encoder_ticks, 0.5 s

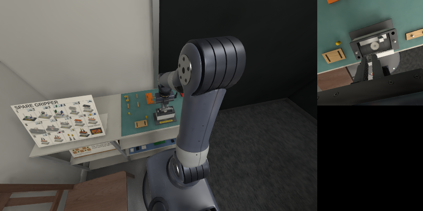R joints 0 23 104 0 53 1, 427 13 168, 0 0 -100, -2 -100 0, 12. Torso joints 514. Base. Head -13 52. Camera 14 151 732, 60 -15 -79, -23 -97 1
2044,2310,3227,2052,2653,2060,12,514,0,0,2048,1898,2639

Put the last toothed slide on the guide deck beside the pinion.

2040,2325,3245,2054,2622,2064,0,514,0,0,2048,1898,2639
